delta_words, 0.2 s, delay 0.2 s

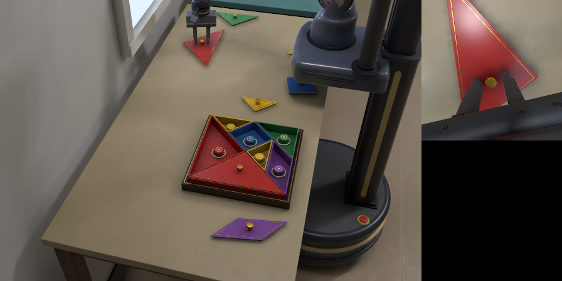R -53 1049 1681, 0 100 -1, -100 0 -3, 36. Base. Camera 1075, -1 68 73, 100 2 0

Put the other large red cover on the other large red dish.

R down 1 near 1 close 34
